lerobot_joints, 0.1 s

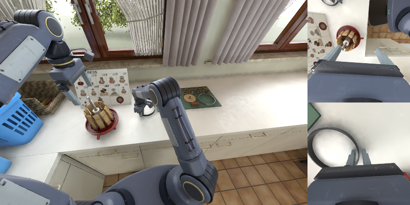R joints -29 55 -24 78 0 54 145, 549 -78 18, 0 0 -100, -76 65 0, 20. L joints -17 21 12 59 -23 109 -82, 451 163 383, -1 0 -100, -97 26 1, 110. Torso joints 583. Base. Head -17 46. Camera 50 -23 663, 66 -20 -72, -29 -96 0
{"right_j1.pos": -29.4, "right_j2.pos": 55.4, "right_j3.pos": -24.0, "right_j4.pos": 78.4, "right_j5.pos": 0.0, "right_j6.pos": 53.8, "right_j7.pos": 144.6, "right_grip.pos": 18, "left_j1.pos": -16.5, "left_j2.pos": 21.1, "left_j3.pos": 12.4, "left_j4.pos": 59.3, "left_j5.pos": -23.0, "left_j6.pos": 108.9, "left_j7.pos": -82.3, "left_grip.pos": 100, "t1.pos": 582.6, "forward.pos": 0.0, "left.pos": 0.0, "turn_left.pos": 0.0, "pan.pos": -17.0, "tilt.pos": 46.1}

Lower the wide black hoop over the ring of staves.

{"right_j1.pos": -29.8, "right_j2.pos": 54.2, "right_j3.pos": -24.1, "right_j4.pos": 78.2, "right_j5.pos": -0.2, "right_j6.pos": 55.3, "right_j7.pos": 144.3, "right_grip.pos": 18, "left_j1.pos": -16.6, "left_j2.pos": 21.5, "left_j3.pos": 12.4, "left_j4.pos": 59.9, "left_j5.pos": -22.9, "left_j6.pos": 108.0, "left_j7.pos": -81.8, "left_grip.pos": 100, "t1.pos": 582.6, "forward.pos": 0.0, "left.pos": 0.0, "turn_left.pos": 0.0, "pan.pos": -17.1, "tilt.pos": 46.1}
